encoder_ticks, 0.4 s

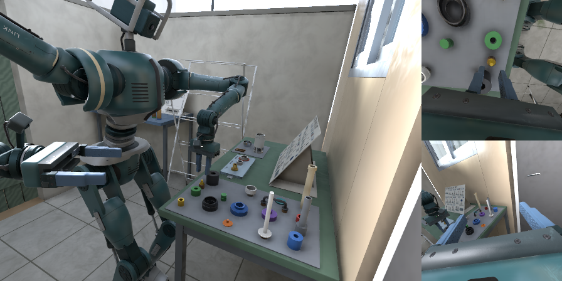R joints -2 125 -67 129 68 71 4, 320 -362 264, 82 57 -4, 57 -82 0, 110. L joints 90 25 -112 119 79 -70 0, 325 59 77, -1 -2 -100, -99 11 1, 30. Torso joints 406. Base. Camera 666 -632 458, -40 86 -31, 90 44 7
2025,3470,1287,3518,2826,2860,2093,110,3070,2335,768,3407,2944,1256,2049,30,406,0,0,2048

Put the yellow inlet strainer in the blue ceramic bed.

2025,3471,1287,3518,2826,2860,2093,110,3042,2323,753,3385,2914,1270,2051,30,406,0,0,2048
